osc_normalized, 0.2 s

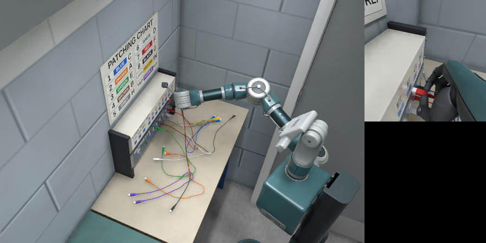R 753 -88 208, 50 11 -86, 30 -95 5, 0, tips 18 35 106, 19 56 108, 7 45 63, -10 43 56, -22 42 51. Base. Camera -102 791 1345, 46 -52 -72, -72 -69 4

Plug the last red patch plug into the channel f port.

[0.006, 0.007, 0.001, 0.000, 0.000, 0.000, 1.00, 0.000, 0.000, 0.000, 0.000, 0.000, 0.000, 0.000, 0.000, 0.000, 0.000, 0.000, 0.000, 0.000, 0.000, 0.000, 0.000, 0.000, 0.000]
